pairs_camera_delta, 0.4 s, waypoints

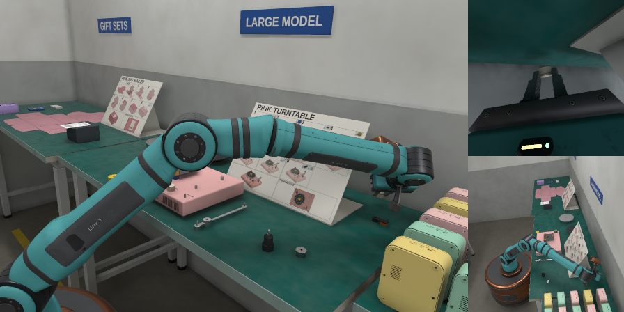R 450 110 1072, 3 39 92, -100 -5 5, 22. Base. Camera 460, 3 -95 -30

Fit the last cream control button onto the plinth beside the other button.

position x=+24 y=-35 z=-69 rotation rx=+1.3 ry=+2.8 rz=+0.8 grip=-22 | base forward=+0 left=+0 turn_left=+0.0
